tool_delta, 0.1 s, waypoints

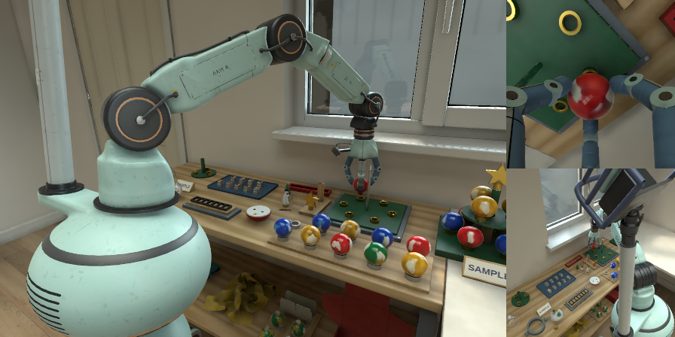R 335 368 902, 2 100 0, 36 0 93, 44, tips 0 -30 146, 26 15 147, -26 15 146. Base. Camera 450, -1 32 95, 100 4 0

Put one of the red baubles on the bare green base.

R500500503500500500485t500512496i482490493m516491494 B500500500
